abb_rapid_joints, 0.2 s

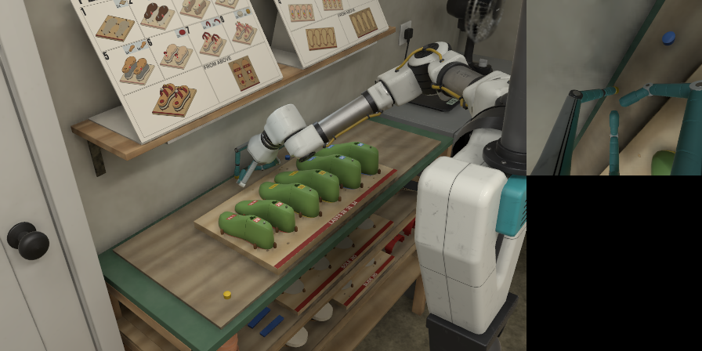R joints 89 47 -116 98 36 -46 -98, 774 -240 21, 65 1 -76, -76 -1 -65, 10, tips 0 -3 200, 14 8 146, -14 8 146. Torso joints 319. Base. Camera -148 606 785, 59 -61 -53, -74 -67 -5
MoveAbsJ [89.2,46.5,-115.6,97.6,35.7,-45.7,-98.1], vmax, fine, tool0;
g_MoveTo 10.2;
Set_thumb [0.0,-2.7,200.3];
Set_index [13.6,8.0,145.6];
Set_middle [-13.9,8.1,145.7];
Set_torso [318.6];
Set_base [0.0,0.0,0.0];

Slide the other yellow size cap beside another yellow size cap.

MoveAbsJ [88.4,42.3,-114.7,98.0,35.1,-49.3,-95.1], vmax, fine, tool0;
g_MoveTo 9.0;
Set_thumb [0.0,1.6,199.6];
Set_index [13.6,8.1,145.5];
Set_middle [-14.2,8.3,146.1];
Set_base [0.0,0.2,0.0];
